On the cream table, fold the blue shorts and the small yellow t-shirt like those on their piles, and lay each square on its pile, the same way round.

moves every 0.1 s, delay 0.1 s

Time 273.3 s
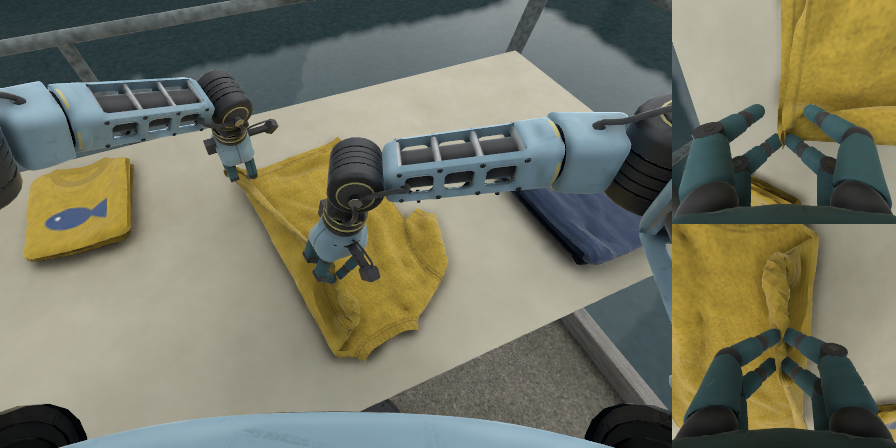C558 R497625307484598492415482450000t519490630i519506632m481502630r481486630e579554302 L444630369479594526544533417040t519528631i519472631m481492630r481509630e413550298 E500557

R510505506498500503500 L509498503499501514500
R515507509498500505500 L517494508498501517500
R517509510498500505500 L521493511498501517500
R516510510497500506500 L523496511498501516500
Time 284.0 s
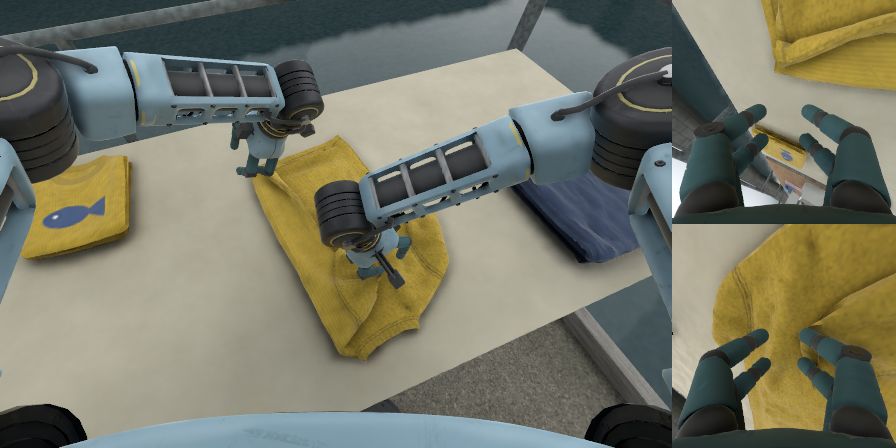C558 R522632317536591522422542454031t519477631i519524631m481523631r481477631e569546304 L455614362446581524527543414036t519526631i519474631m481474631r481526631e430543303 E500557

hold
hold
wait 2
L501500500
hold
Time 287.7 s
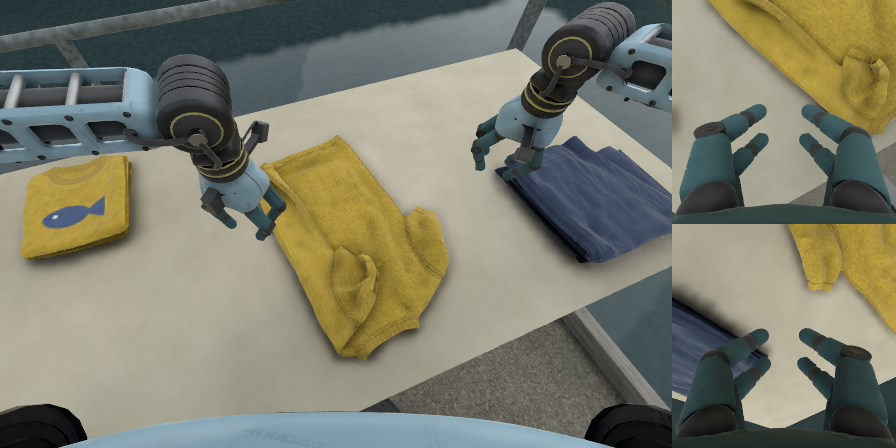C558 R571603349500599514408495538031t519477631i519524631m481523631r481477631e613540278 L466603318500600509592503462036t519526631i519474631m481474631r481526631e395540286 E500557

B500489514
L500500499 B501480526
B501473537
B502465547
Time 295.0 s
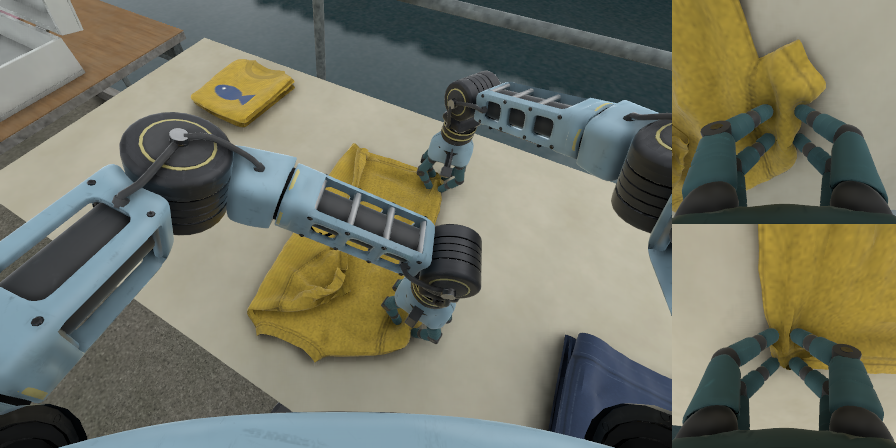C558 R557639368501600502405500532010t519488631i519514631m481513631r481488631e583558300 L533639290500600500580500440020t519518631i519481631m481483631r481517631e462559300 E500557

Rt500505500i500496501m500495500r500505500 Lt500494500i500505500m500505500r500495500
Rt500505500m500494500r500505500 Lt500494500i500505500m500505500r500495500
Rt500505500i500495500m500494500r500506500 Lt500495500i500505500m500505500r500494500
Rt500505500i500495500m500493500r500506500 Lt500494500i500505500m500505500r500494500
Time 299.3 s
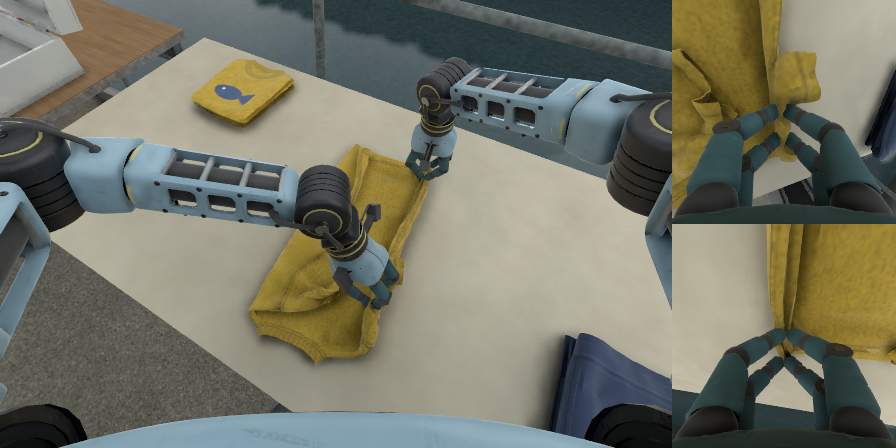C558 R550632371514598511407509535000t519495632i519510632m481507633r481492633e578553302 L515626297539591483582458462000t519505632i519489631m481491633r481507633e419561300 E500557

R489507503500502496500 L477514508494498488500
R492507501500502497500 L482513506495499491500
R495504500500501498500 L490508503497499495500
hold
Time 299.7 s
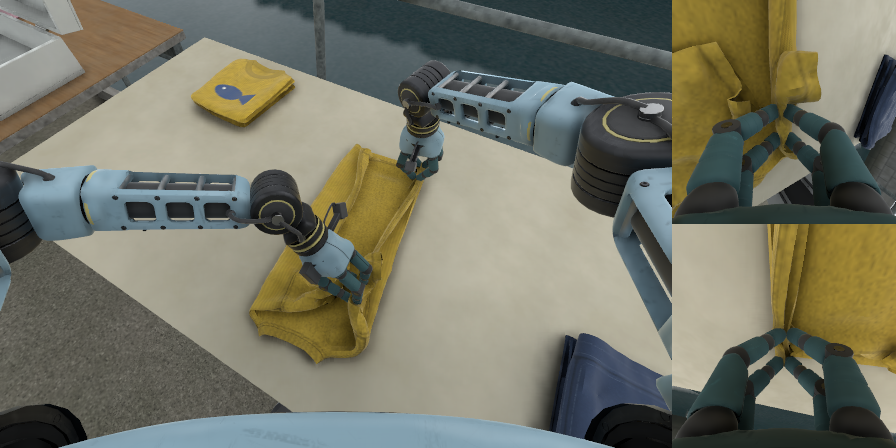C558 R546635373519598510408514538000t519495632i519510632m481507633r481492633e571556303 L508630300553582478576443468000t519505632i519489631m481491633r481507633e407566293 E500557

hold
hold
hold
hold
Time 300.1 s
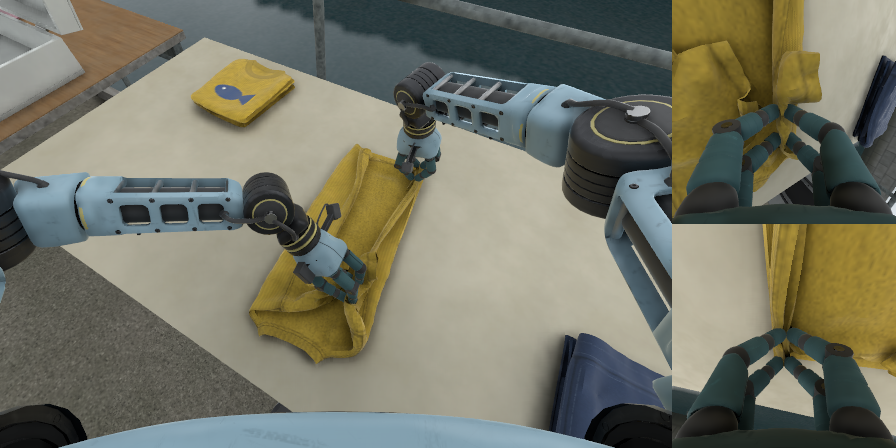C558 R546635373520597510409515538000t519495632i519510632m481507633r481492633e570556304 L506631301554581477575441469000t519505632i519489631m481491633r481507633e406567292 E500557

hold
L501500498
hold
hold
hold
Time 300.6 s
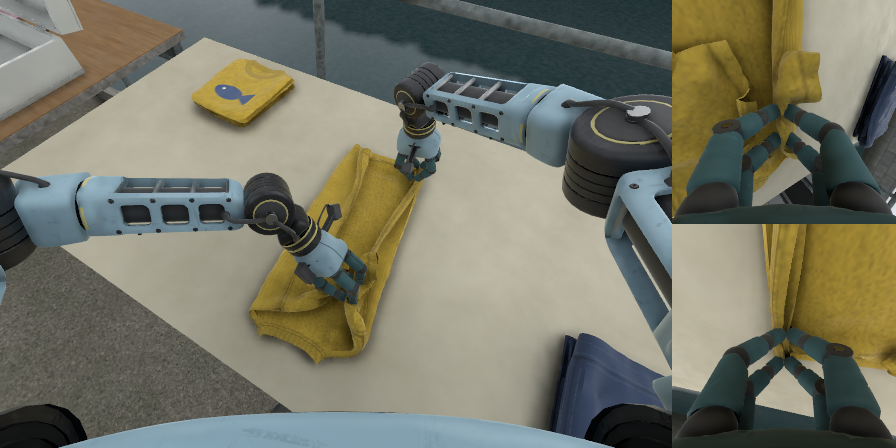C558 R546635373520597510409515538000t519495632i519510632m481507633r481492633e570556304 L507631301554581477575442469000t519505632i519489631m481491633r481507633e406567292 E500557

hold
hold
Rm500464475
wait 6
R498501499502500502500 L494500502502500504500
R497501500503500504500 L488501504504500508500
R496502500504499506500 L485502506505500512500
R497502500504499507500 L487503504506500514500
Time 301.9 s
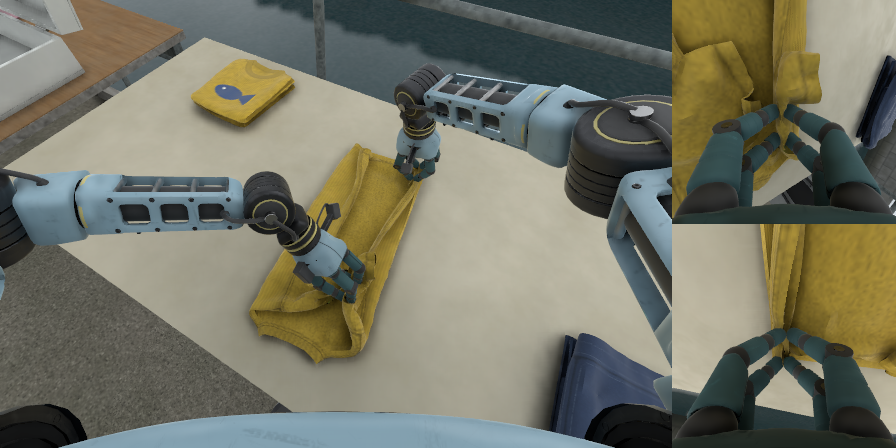C558 R545636373518598511408513538000t519495632i519510632m481506632r481492633e571556303 L505632301551583479577445468000t519505632i519489631m481491633r481507633e406566292 E500557

R498502500503499508500 L491503503506500515500
R499502499502499508500 L494503502506500515500
L497502501504500511500
R500501499501500503500 L498501501503500506500
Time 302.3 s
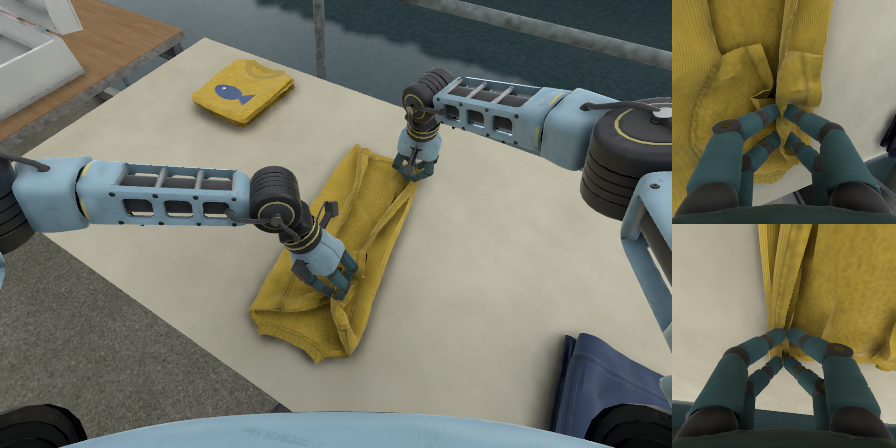C558 R544636374510598515407504537000t519495632i519511632m481506632r481492633e575556303 L501633303537592485585460465000t519505632i519489631m481491633r481507633e409562295 E500557

hold
hold
hold
hold
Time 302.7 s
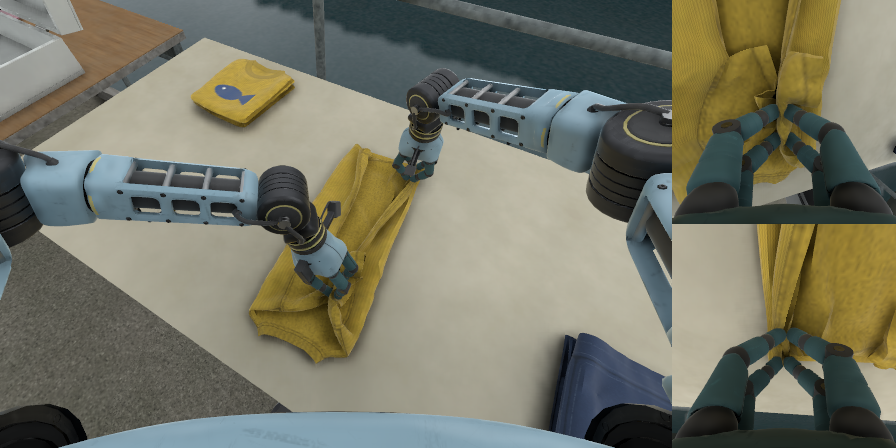C558 R544636374507598516407501537000t519495632i519511632m481506632r481492633e576556302 L500633304532594487587466464000t519505632i519489631m481491633r481507633e411561296 E500557

Rt500521487i500467480m500468479r500533478 L501499498500500501500t500480487i500531481m500533478r500468478
R500499499500500501500t500507494i500483490m500485490r500517489 L501499498501500503500t500495495i500515492m500515490r500486490
Rt500490499i500503498m500507498r500495497 L501499498502500505500t500513499i500494499m500493497r500510497
R501499499501500502500t500485500i500511499m500515499r500487498 L500499499502500506500t500519499i500486500m500484498r500518498e510492506
R501499498501500502500t500484500i500514500m500517499r500485498 L500499499503500506500t500520500i500482501m500482499r500520499
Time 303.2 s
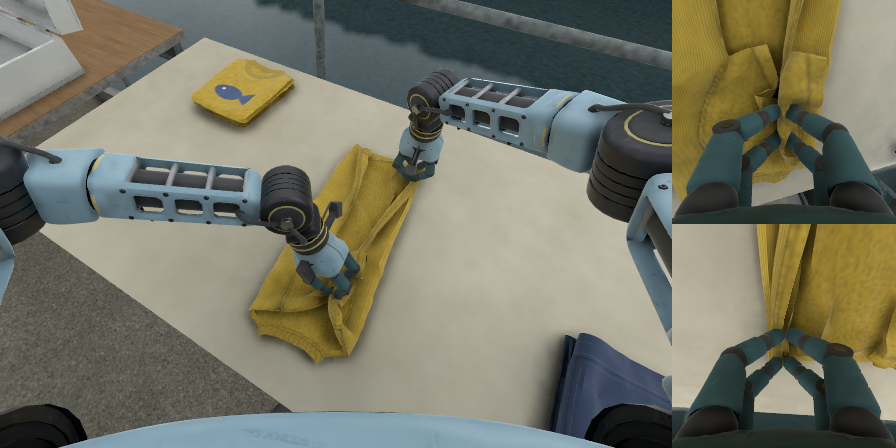C558 R544636374507599516407500537000t519493631i519509631m481507631r481491632e576556302 L501633303529595488587468463002t519508631i519490630m481490631r481508631e412561297 E500557

R501499498501500502500t500488500i500511501m500513500r500488500 L500499499503500507500t500512501i500487501m500486501
R500499498501499502500t500496500i500505500m500505500r500495500 L501499498503500507500t500504500i500494500m500494500r500506500
R500499499501499502500i500501500 L501500498503500507500t500499500i500499500m500499500
R500499499500500502500t500503499i500495499m500495499r500504499 L501500499503500507500
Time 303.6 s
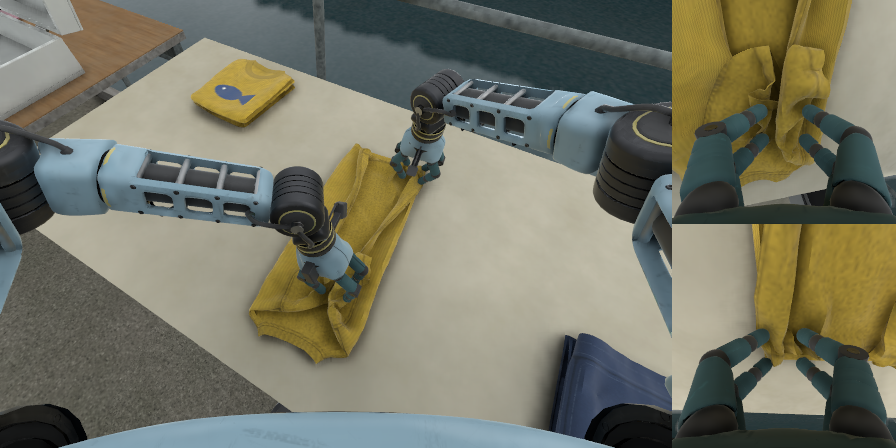C558 R544636373504599516407498537028t519477631i519521631m481522631r481478630e578556302 L500633303522597491590476463036t519527631i519474631m481474631r481526630e416558299 E500557

R500498499500500502500t500508498i500488497m500488497r500511497 L501499499503500507500m500501500
R500498498500500502500t500512496i500481494m500482494r500518494 L501499499503500507500
R500499498501500502500t500509497i500486495m500486495r500514495 L500499499503500506500
R500499498501500502500t500504499i500494498m500494498r500506498 L500499499503500506500
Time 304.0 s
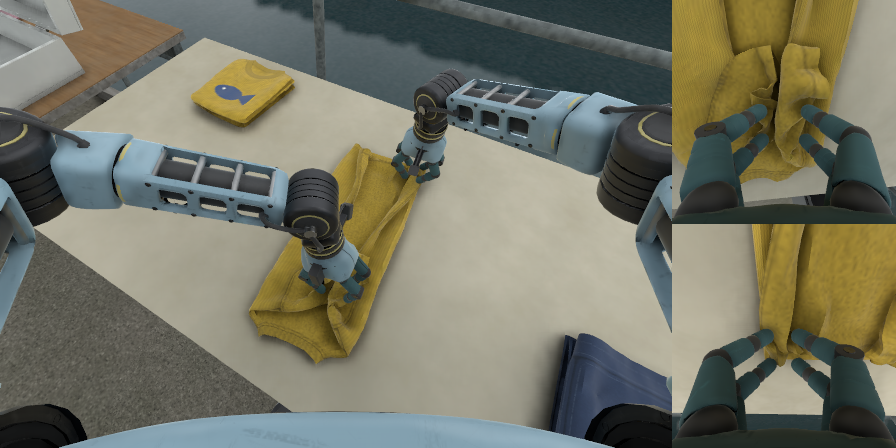C558 R544636373502599517407496537012t519484629i519512629m481513629r481486628e579556301 L501633303514599494591485462034t519525631i519475631m481475631r481526631e420557300 E500557

Rt500500502i500501502m500501502r500499502 L500499499
Rt500498502i500504503m500503502r500497502 L500499498501500503500
R500499499i500505503r500497503
Rt500499501m500503502
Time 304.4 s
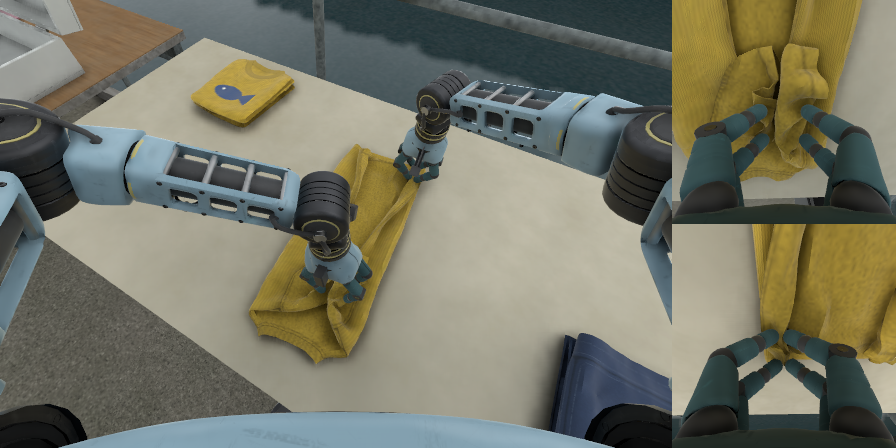C558 R544636373500598517407494537004t519487629i519508628m481509628r481490628e580556301 L501633303508600497592491462034t519525631i519475631m481475631r481526631e423556301 E500557

Rt500499501r500498502 L500500499
Ri500502501m500503502r500498501
hold
R500498499500500501500 L502498499501500501500
R500497499500500502500 L504495500502500503500
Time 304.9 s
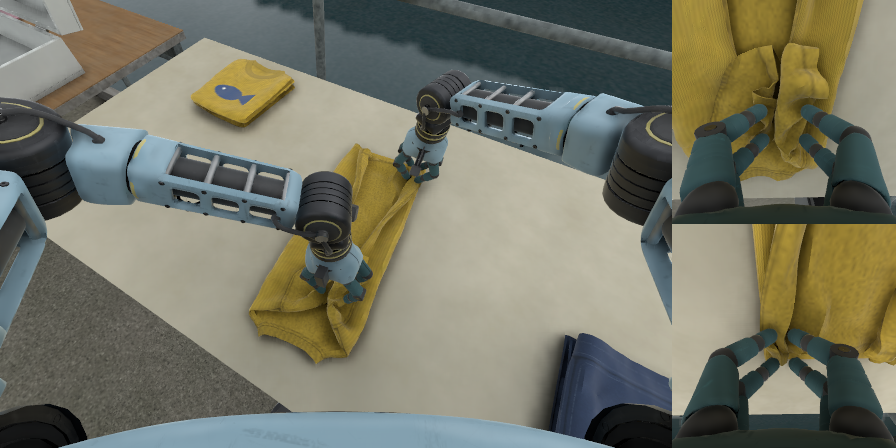C558 R544636373500598517407494537010t519486631i519512630m481513631r481487630e580556301 L501633303508600497592491462034t519525631i519475631m481475631r481526631e423556302 E500557

R500496499501500503500 L509491502503500507500
R500495498501499505500 L513489504505500511500
R500495498501499506500i500501500r500499500 L517489504506500514500
R501496498501499507500 L518491505507500515500
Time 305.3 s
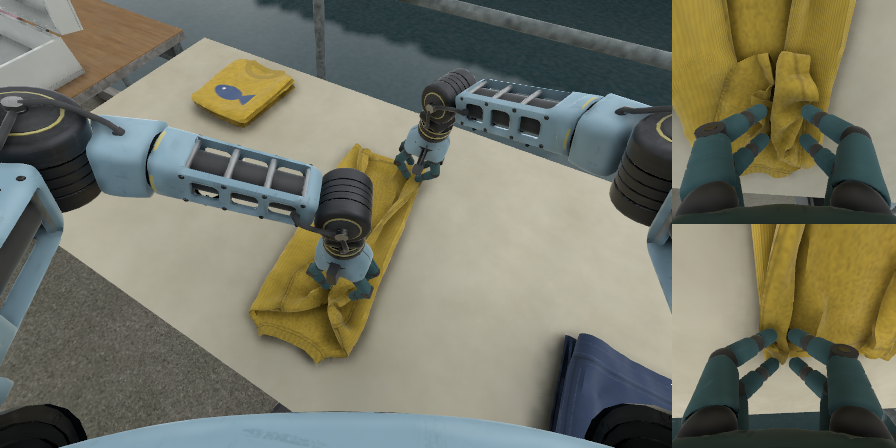C558 R544635373496598518407490536010t519486631i519512630m481513631r481487630e582556300 L504631304499600500592501461034t519525631i519475631m481475631r481526631e429554303 E500557

R502498498502499507500 L518497504506500515500
R502499497503499508500e512500496 L519502505507500515500
R503500496503499509500 L519507505507500515500
R503500497503500509500 L517509504507500515500
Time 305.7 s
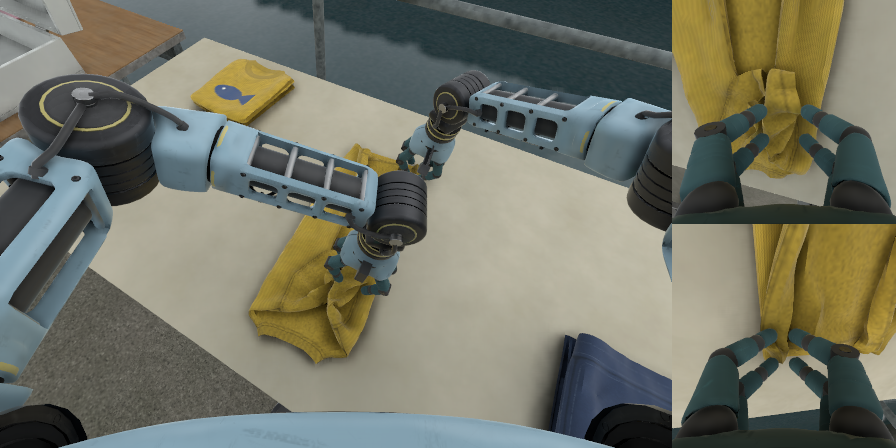C558 R544635373488597520408481535011t519486631i519513630m481513631r481486630e586556299 L509630306481598507590520462034t519525631i519475631m481475631r481526631e445552304 E500557

R501499498503500510500 L508508504507500514500
R496499501503499511500 L496506506506500513500
R491499503502499510500 L484504508505500510500
R488500504502499507500 L478502510503500507500
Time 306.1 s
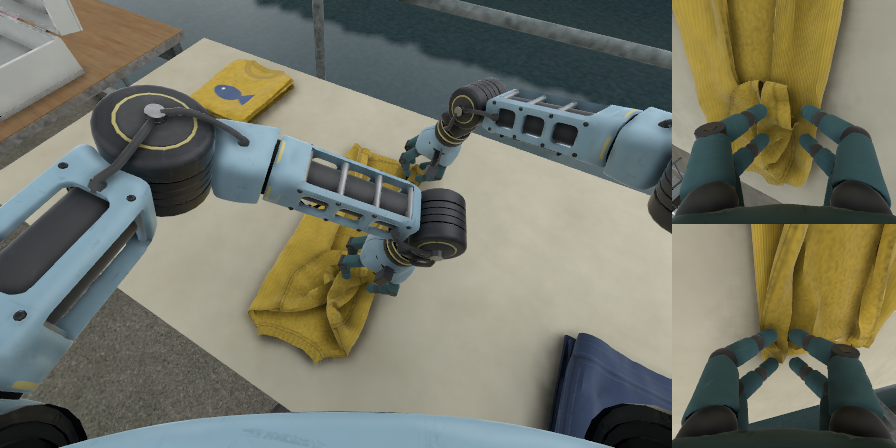C558 R544634373476594523411469533011t519486631i519513630m481513631r481486630e591557296 L511632309465593514586538464034t519525631i519475631m481475631r481526631e458553302 E500557

R486499504 L475499510
R486500504 L475497510
R487499504500500501500 L476495510
R488499504 L476495510
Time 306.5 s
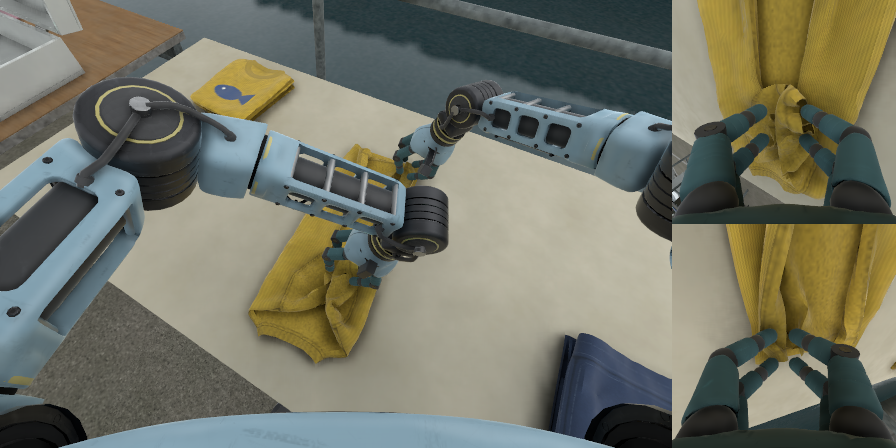C558 R540635375471593524412465533011t519486631i519513630m481513631r481486630e590559297 L503632312461591516584542465034t519525631i519475631m481475631r481526631e455552302 E500557

R488498503 L476495510
R488498504 L476495510
R487498504 L476495510
R488498504 L477495509
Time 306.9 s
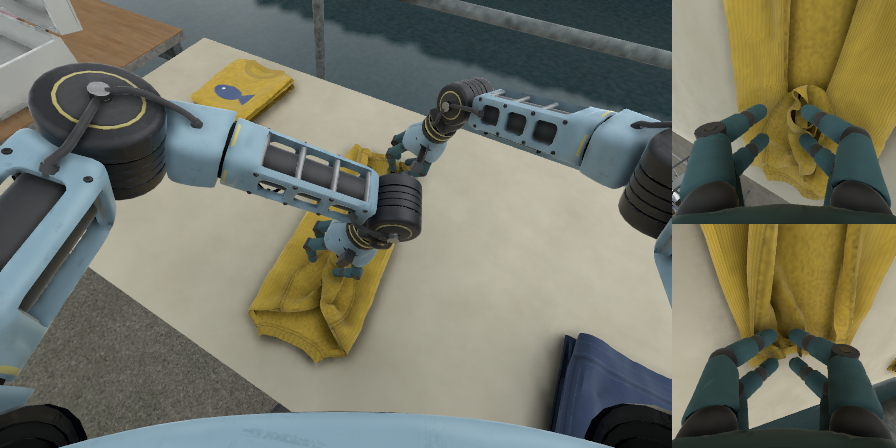C558 R536634377471593524413464533011t519486631i519513630m481513631r481486630e586559298 L496631316461591516584542465034t519525631i519475631m481475631r481526631e448549304 E500557

R487497504 L477495510
R487497504 L477495510
R487497504 L478496509
R490497503 L481497507
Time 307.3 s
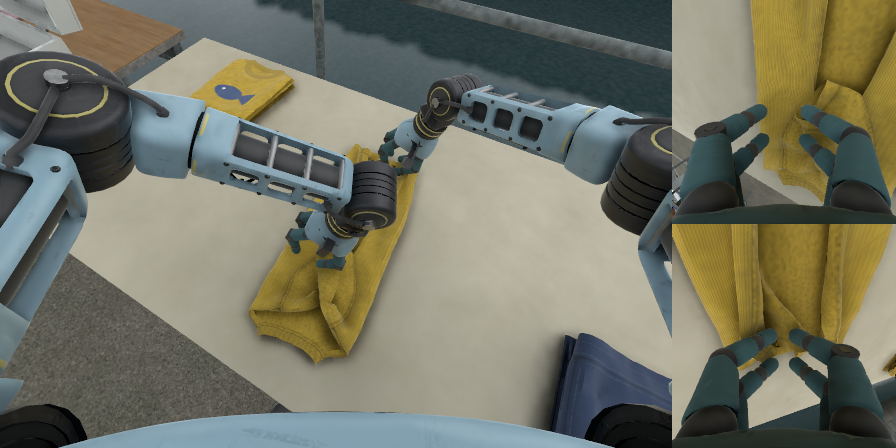C558 R532634378471593524413464533011t519486631i519513630m481513631r481486630e582560300 L488629319461591516584542465034t519525631i519475631m481475631r481526631e441547304 E500557

R492498502t500494501i500507501m500507501r500494501 L487498505
R496498500i500508501r500493501
Rt500494500m500507500
Rt500497500
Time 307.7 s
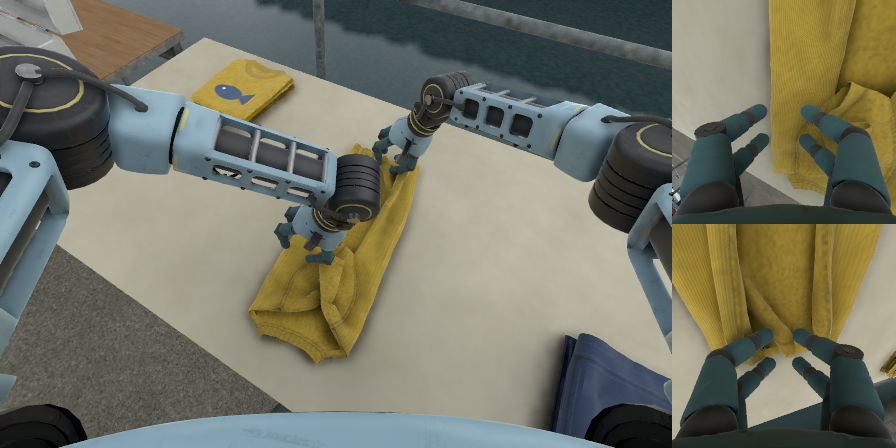C558 R530633379471593524413464533021t519481631i519518631m481518631r481481631e580560301 L484629321461591516584542465034t519525631i519475631m481475631r481526631e437546304 E500557

hold
hold
R499494498500497497500t500498500i500503500m500502500r500498500 L498494501501497498500
R499487497500493495500 L496489504502494495500t500496499i500508498m500507499r500493499
R497478496501488491500 L494481508503488491500t500498500i500502500m500502500r500497500
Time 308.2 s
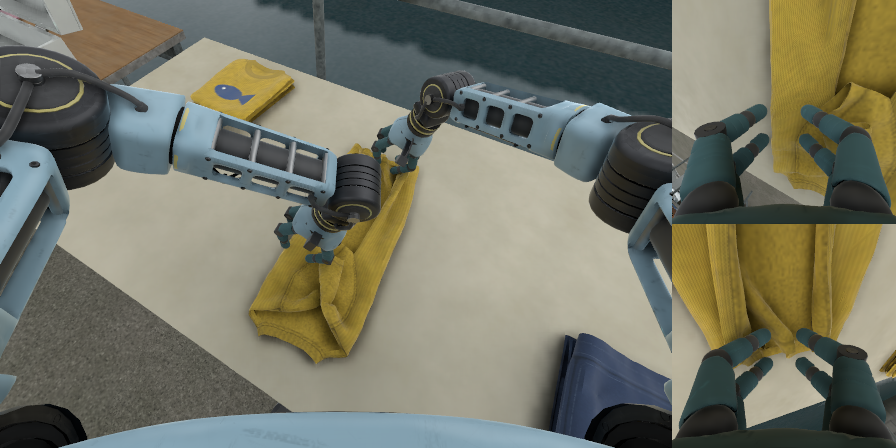C558 R530633379471593524412464532026t519479631i519521631m481521631r481479631e579560301 L484628321461591516584542466034t519525631i519475631m481475631r481526631e437546304 E500557

R496473495501485489500 L492476510504484488500t500494499i500510498m500510498r500491498
R495472494501483487500 L491474511504481486500t500501501i500499501m500499501r500501501
R495475493500482487500 L490477510504480485500t500501501i500498501
R495479492500480489500 L490482509504479488500
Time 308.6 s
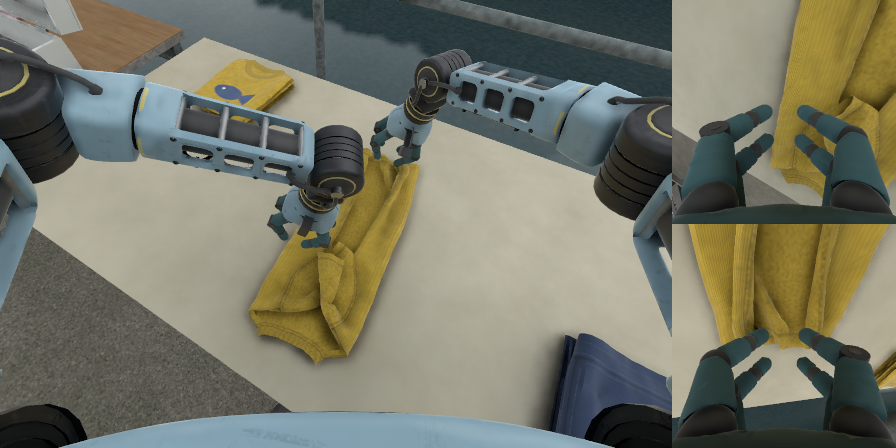C558 R529625378479595521405475517030t519477631i519523631m481523631r481477631e578555302 L482621325470594514593532482024t519521630i519481630m481481630r481520630e428543303 E500557

R496483492501478491500 L490486509503478491500
R497486491501476493500 L491489508503477493500
R498487490502476494500 L491491507503476494500m500499500
R499488488501476494500 L491491507503476494500
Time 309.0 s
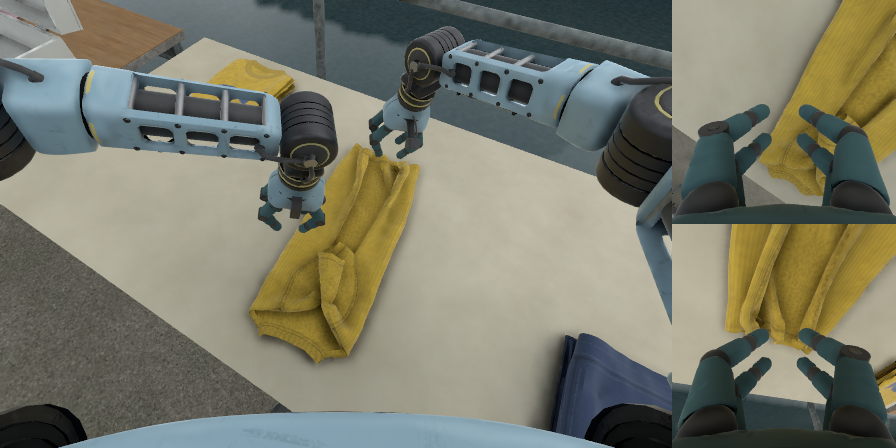C558 R528619376485597517401486493030t519477631i519523631m481523631r481477631e577551302 L479616328479597511598520507030t519523631i519477631m481478631r481523631e420541300 E500557

R499488487501476494500 L490492507503476495500
R499489486501476494500 L490492507503476494500e490497496
R500490485501476495500 L490492507503476494500
R501490484501476495500 L491492507503476494500
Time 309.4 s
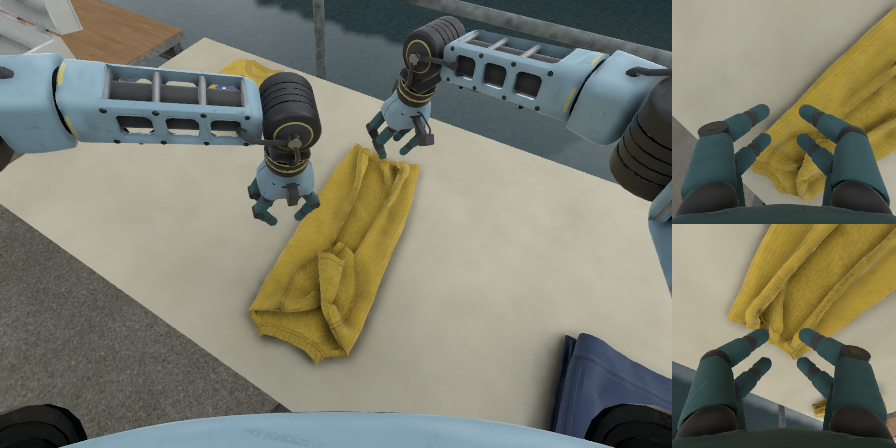C558 R527616372487598515407493465030t519477631i519523631m481523631r481477631e578548302 L476613331483598509593513535030t519523631i519477631m481477631r481523631e416541299 E500557

R502490483501476495500 L491493506503476495500
R502491482501476494500 L491493506503476495500
R503492481501476494500 L491494506503476494500
R503492480501476494500 L491494506503476494500
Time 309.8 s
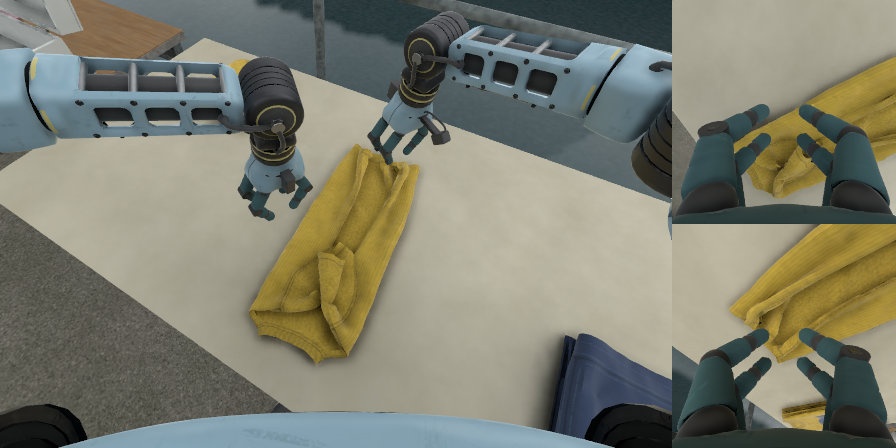C558 R528613367489599513420500440030t519477631i519523631m481523631r481477631e582546301 L473611333487599509580505560030t519523631i519477631m481477631r481523631e412540297 E500557

R504492480501476494500 L491495506503476494500
R504493478501476494500 L491495506503476494500
R505494477501476494500 L492496506503476494500
R505494476501476494500 L492496505503476494500
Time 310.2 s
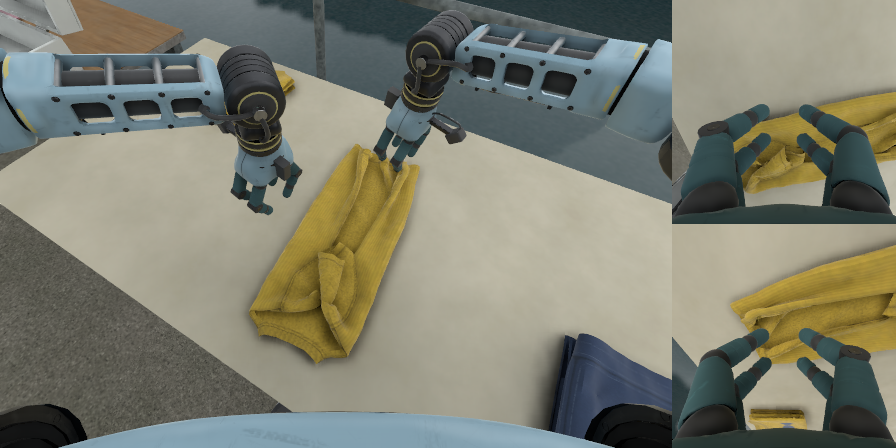C558 R529610360493599513440506420030t519477631i519523631m481523631r481477631e586544299 L470610336492599509560498580030t519523631i519477631m481477631r481523631e408541295 E500557

R506495475501476494500 L492497505503476495500
R506496474501476494500 L491497505503476495500
R507497474501476495500 L492497505503476495500
R507498472501476495500 L492498505503476494500e491499494
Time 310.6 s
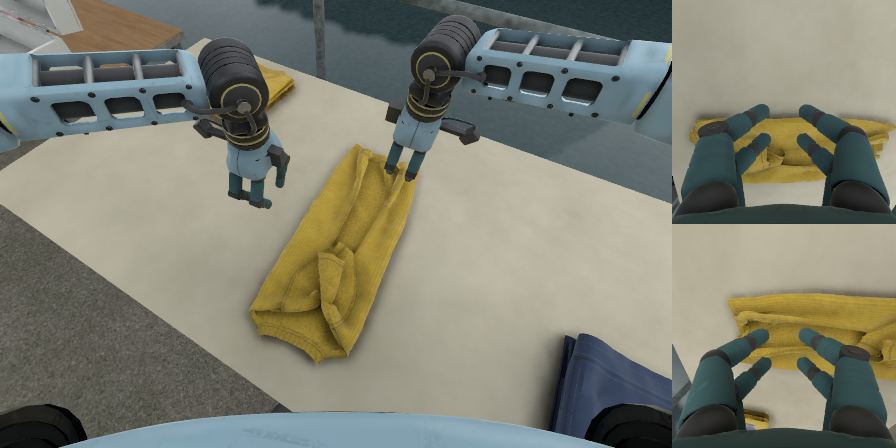C558 R531609352496599513465511407030t519477631i519523631m481523631r481477631e591542296 L468609338496599511535492593030t519523631i519477631m481477631r481523631e405541293 E500557

R507498473501477495500e513493491 L493498504503477494500
R506498475500480495500 L494499504502480495500
R504498480500485496500 L495499502502485496500
R503499487500491497500 L497500501501491498500
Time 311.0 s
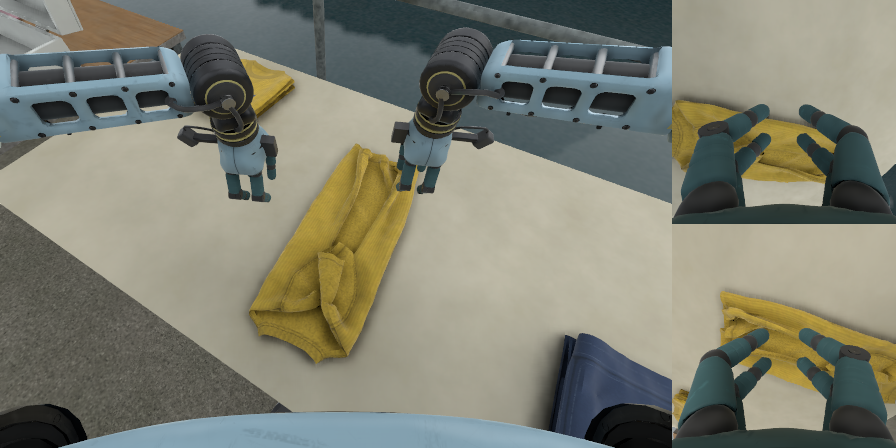C558 R534608344499599514492514401030t519477631i519523631m481523631r481477631e596540293 L465608340499599513508487599030t519523631i519477631m481477631r481523631e402541291 E500557

hold
hold
L500499499
hold
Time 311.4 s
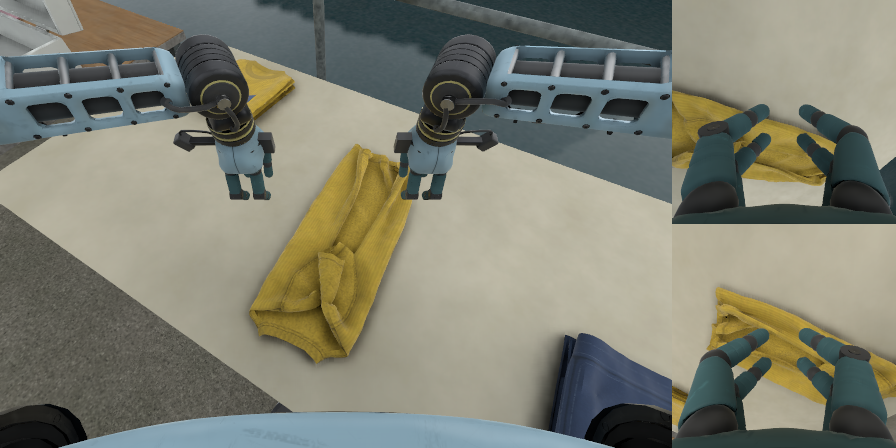C558 R534608341500599514501514401030t519477631i519523631m481523631r481477631e598539292 L464608340500599514500486599030t519523631i519477631m481477631r481523631e401541291 E500557

R500500499
B501503496
B506509485
B512519469
B519529453
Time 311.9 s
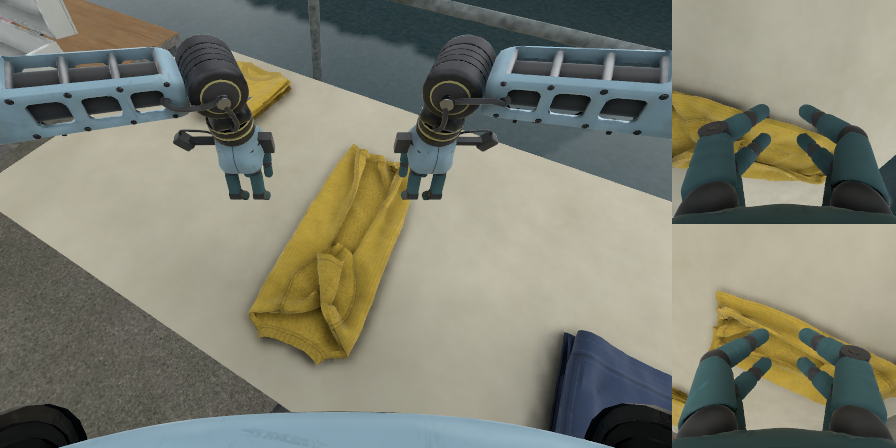C558 R534608341500599514500514401030t519477631i519523631m481523631r481477631e597539293 L464608341500599514500486599030t519523631i519477631m481477631r481523631e401541290 E500557

B525537440
B529542432
B531545427
B531545426
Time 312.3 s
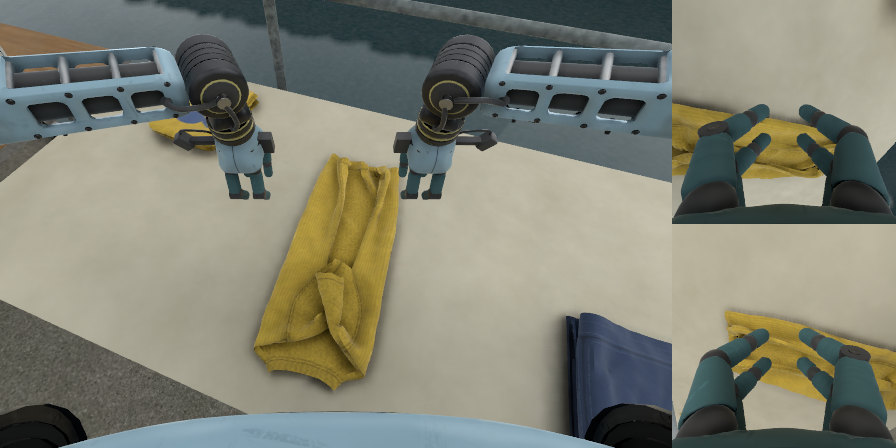C558 R534608341500599514500514401030t519477631i519523631m481523631r481477631e598539293 L464608341500599514500486599030t519523631i519477631m481477631r481523631e402541287 E500557

B529542430
B525536439
B520530451
B514521465
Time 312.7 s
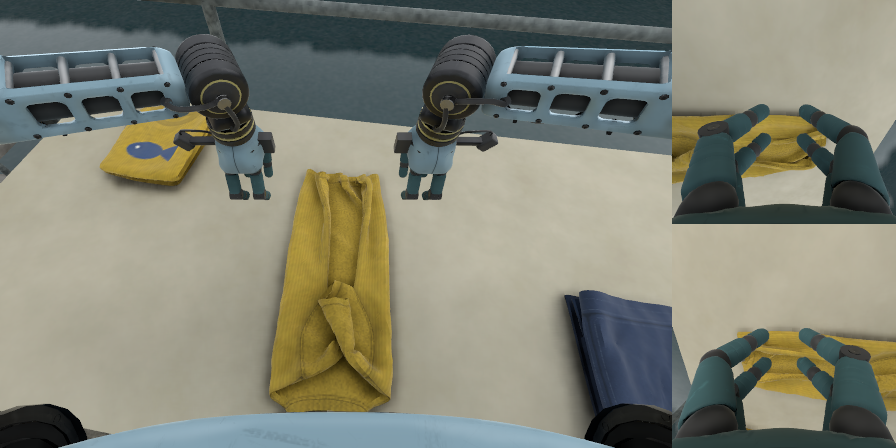C558 R535608341500599514500514401030t519477631i519523631m481523631r481477631e599539292 L465608340500599514500486599030t519523631i519477631m481477631r481523631e402541288 E500557

R502499498 B507511482
hold
hold
hold
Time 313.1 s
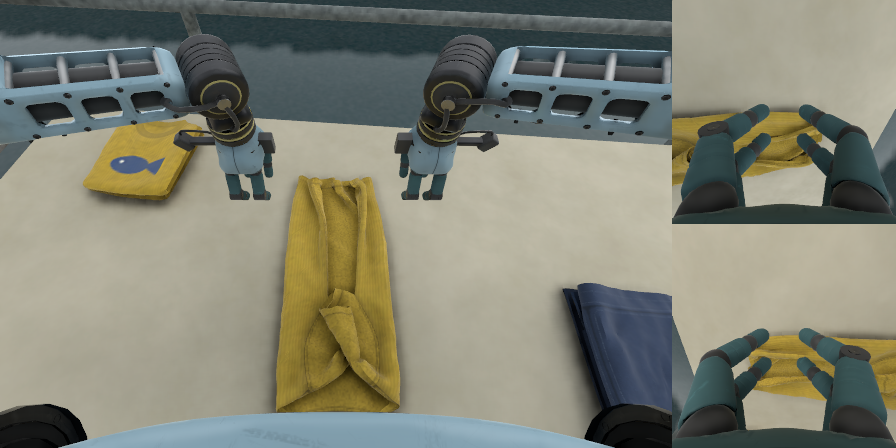C558 R535608340500599514500514401030t519477631i519523631m481523631r481477631e598539291 L465608340500599514500486599030t519523631i519477631m481477631r481523631e402541291 E500557

hold
hold
hold
hold
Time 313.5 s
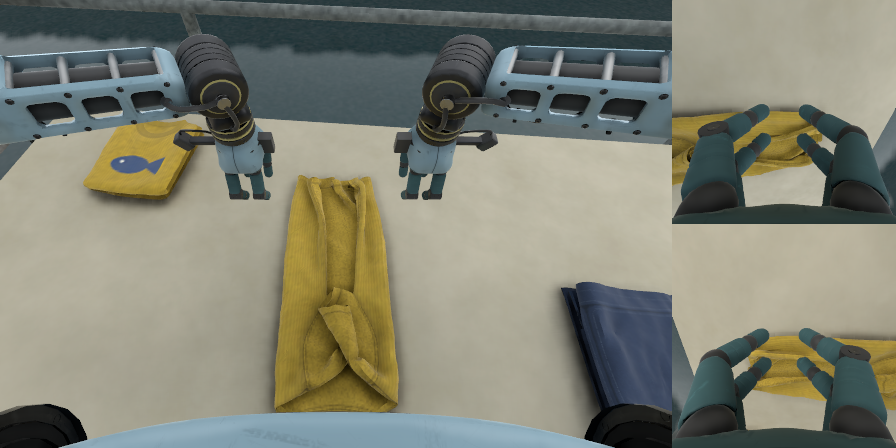C558 R534608341500599514500514401030t519477631i519523631m481523631r481477631e598539292 L464608340500599514500486599030t519523631i519477631m481477631r481523631e401541291 E500557

hold
R496503506499500500500t500502499i500497499m500497499r500503499 L507502506499500500500t500498500i500501500m500501500r500499500
R491507514t500505499i500492498m500492498r500509498 L514507516498501500500
R483514525497500500500t500502499i500496499m500497499r500504499 L523515528497502500500t500499500
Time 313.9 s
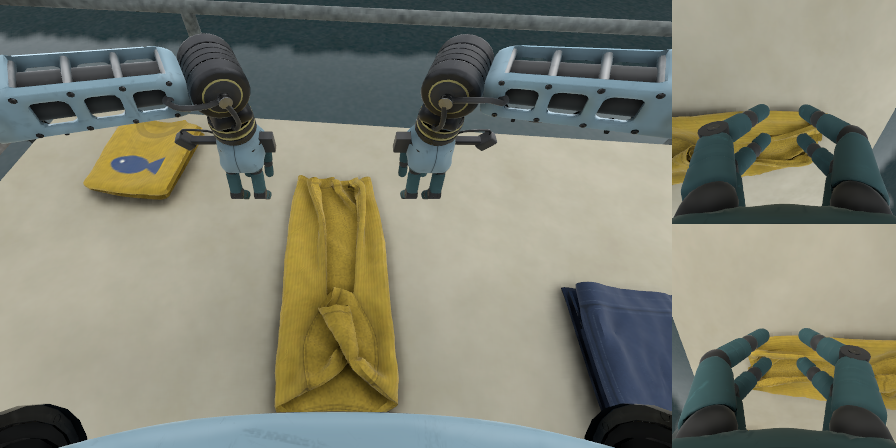C558 R534609342500599514500514401028t519478631i519522631m481522631r481478631e597539293 L465608342500599513500487599029t519522631i519477631m481477631r481523631e402541292 E500557

R478521532496500500500t500500501i500500501m500501501r500499501 L528522536497502500500m500501500r500499500
R475527534496500500500t500498501i500503501r500496501 L530527538497502500500
R474531533496500500500m500503501 L528531537497502500500
R475535531497499500500 L524535533497502500500
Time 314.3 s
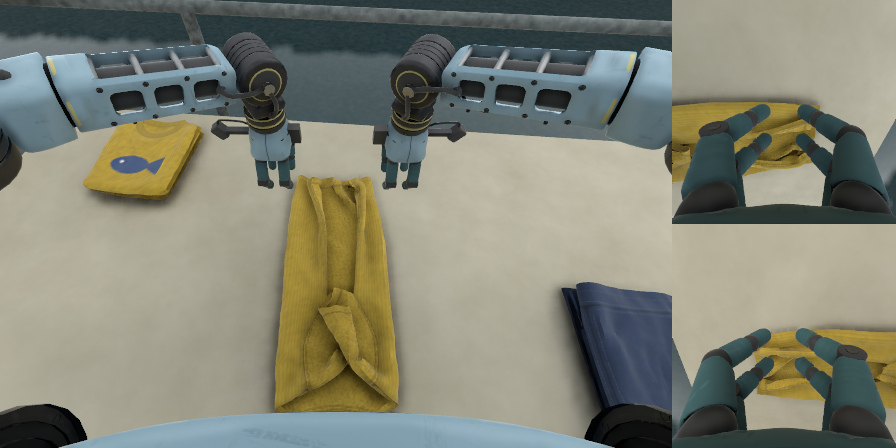C558 R526617353500600508500508400026t519479631i519521631m481521631r481479631e582545300 L475617354500600507502493600028t519522631i519478631m481478631r481522631e419547300 E500557

R475538528497498500500 L520537529497502500500
R479536522498497501500 L515535522498502500500
R483530515499497501500 L510530516499502500500
R490518508500498500500 L505519509500501500500
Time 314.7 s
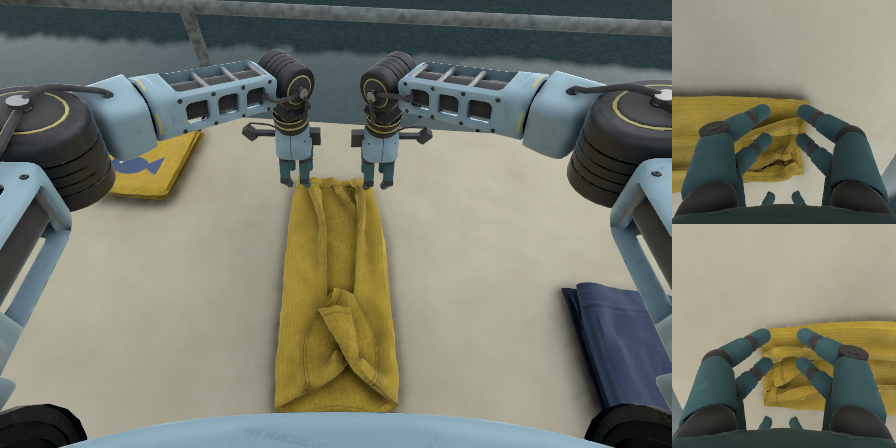C558 R519628361500600503503503400026t519479631i519521631m481521631r481479631e570552303 L481628362500600503504497600028t519522631i519478631m481478631r481522631e431554303 E500557

L502509503
hold
hold
hold
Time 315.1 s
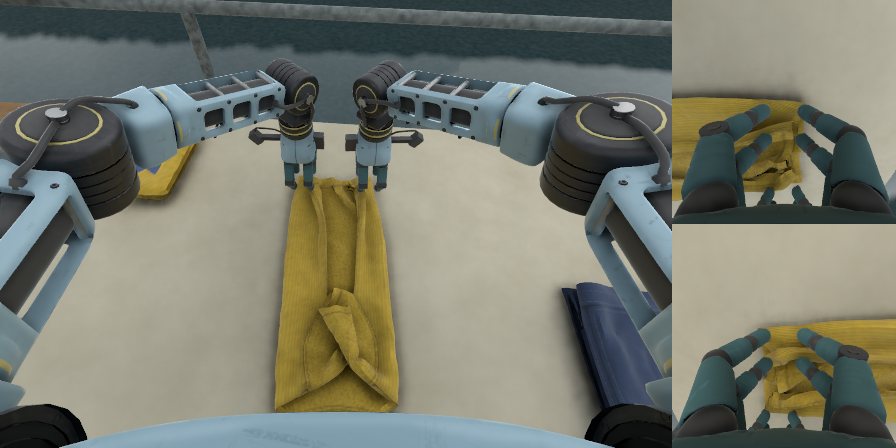C558 R517632363500600503504503400027t519479631i519521631m481522631r481479631e564556304 L482632364500600503505497600028t519522631i519478631m481478631r481522631e436557303 E500557

hold
R500505500 L500504499
R500509500499500500500 L500509500499500500500
R500513501498500500500 L501513500498500500500
R500513502 L501513500498500500500
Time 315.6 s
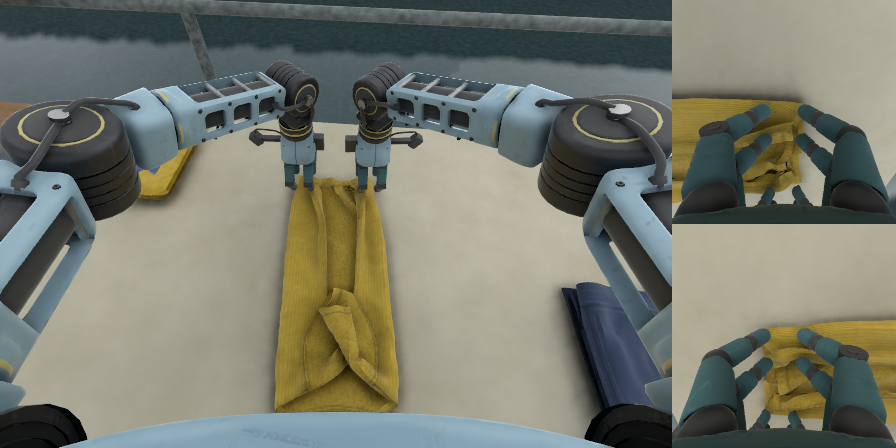C558 R517633363500600503504503400027t519479631i519521631m481522631r481479631e564557304 L481633365500600503505497600028t519522631i519478631m481478631r481522631e437558303 E500557

R499514502498500500500 L501514500498500500500
R499513501 L501513500
R499509500499500500500 L501509499499500500500
hold
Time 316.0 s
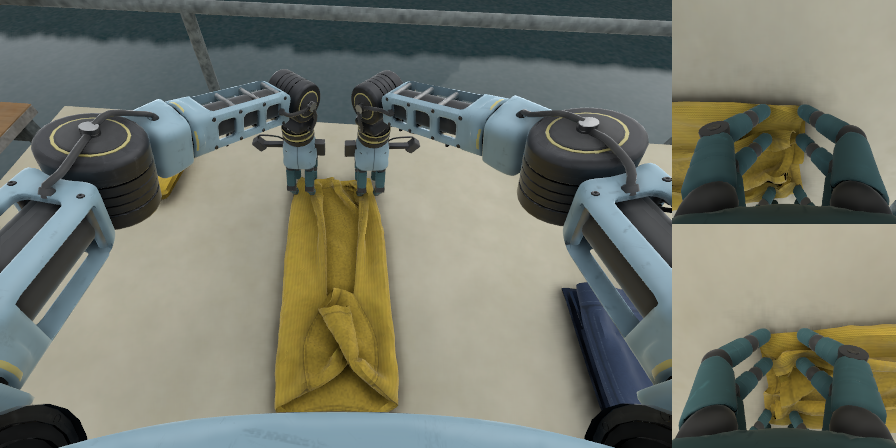C558 R517638364500600501504501400027t519479631i519521631m481522631r481479631e559560304 L482638365500600500505500600028t519522631i519478631m481478631r481522631e441561303 E500557

hold
hold
hold
Rt500505500i500495500m500496501r500505500 Lt500494500i500505500m500504501r500495500
